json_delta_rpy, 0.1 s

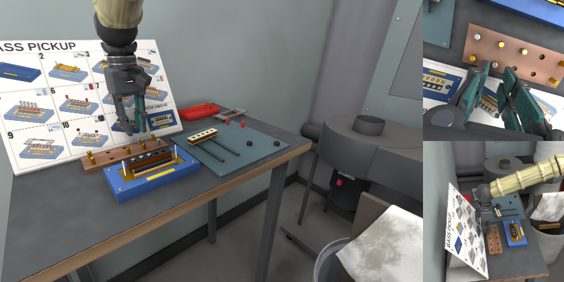R 944 -360 59, 0 -1 -100, 25 97 -1, 24. Camera 455 -71 274, 55 -71 -44, -79 -62 1

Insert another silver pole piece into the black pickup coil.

{"arm": {"position": {"x": -0.7, "y": -1.3, "z": -6.3}, "grip": 0.14}}
